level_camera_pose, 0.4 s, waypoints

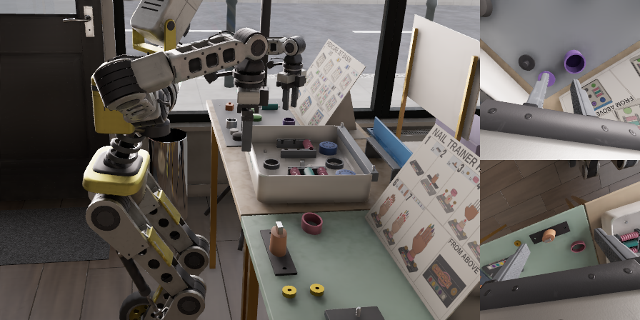R 31 475 1172, 0 100 0, 0 0 100, 110. L 198 631 1857, 0 100 0, 66 0 75, 38. Base. Camera 740, 2 42 91, 100 -4 0
R508619543500600500500500600110 L549658714500600500566500575038 B500500500

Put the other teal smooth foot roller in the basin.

L542661749500600500528500596038
